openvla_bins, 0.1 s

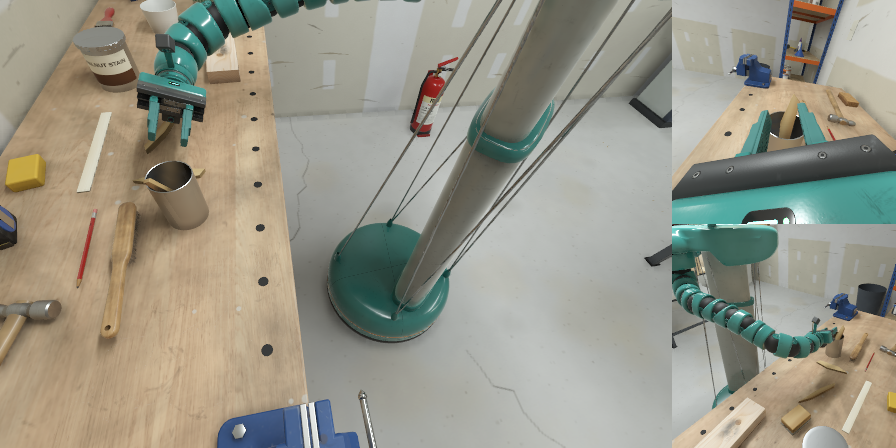R -290 -154 547, 17 86 -48, -88 -9 -47, 38. Camera 1406, 6 -59 -80

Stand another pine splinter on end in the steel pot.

128 126 134 142 111 131 88
